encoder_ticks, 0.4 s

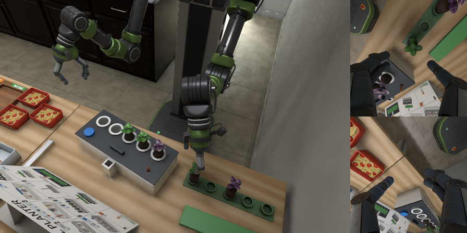R joints 13 21 121 -7 -102 -161, 561 -323 151, 8 12 -99, -84 54 0, 60, tips 0 -39 145, 12 38 146, -12 38 146. L joints 0 42 86 -21 -93 -153, 714 258 160, 0 0 -100, 82 57 -1, 75, tips 0 47 145, 12 -45 147, -12 -45 147. Torso joints 578. Base. Camera 1100 322 788, -62 -22 -75, -39 92 6
2195,2292,3425,1971,886,220,60,0,-39,145,12,38,146,-12,38,146,2046,2525,3025,1805,989,307,75,0,47,145,12,-45,147,-12,-45,147,578,0,0,2048

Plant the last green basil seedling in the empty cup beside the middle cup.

2195,2292,3425,1970,886,219,60,0,-39,145,12,38,146,-12,39,146,2066,2508,3013,1810,1019,311,75,0,47,145,12,-45,147,-12,-45,146,578,0,0,2048
